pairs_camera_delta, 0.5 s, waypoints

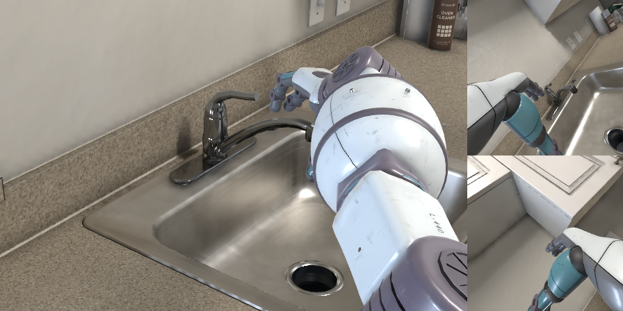R 321 -346 1394, -99 -9 -10, 0 -76 65, 119, tips 21 -14 152, 30 130 154, 6 130 155. L 104 -31 1226, -26 65 72, 26 76 -59, 119, tips 21 14 152, 30 -130 153, 6 -130 154. Camera 1650, 3 -89 -46

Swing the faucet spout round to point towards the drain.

done
